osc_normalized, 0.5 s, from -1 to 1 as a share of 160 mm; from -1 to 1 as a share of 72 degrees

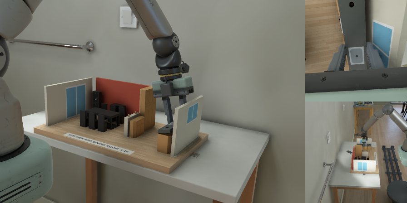R 533 -156 91, -1 -24 -97, 0 -97 24, 37. Base. Camera -236 -490 360, 85 46 -25, 49 -87 5

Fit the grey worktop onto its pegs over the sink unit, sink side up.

[0.003, 0.011, -0.023, 0.049, -0.002, -0.001, 0.53, 0.000, 0.000, 0.000]
